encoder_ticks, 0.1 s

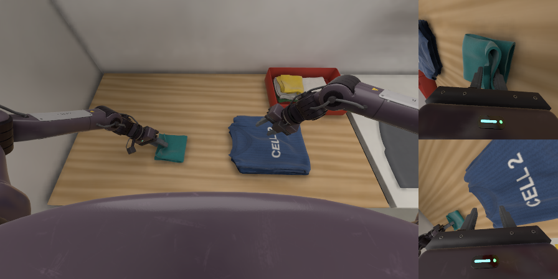R joints 79 68 -100 109 -50 -2 -22, 470 -222 180, 20 35 -91, -46 -79 -41, 50. L joints 72 49 -122 75 -26 31 -59, 464 222 34, -4 -59 -81, 5 81 -59, 24. Torso joints 875. Base. Head 0 62. Camera 120 0 747, 47 0 -88, 0 -100 0
2951,2820,912,3291,1481,2031,1795,50,2873,2601,663,2901,1752,2404,1373,24,875,0,0,2048,2049,2753

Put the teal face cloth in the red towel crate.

2951,2820,912,3291,1481,2031,1795,50,2875,2602,661,2900,1749,2404,1371,24,875,0,0,2048,2049,2753
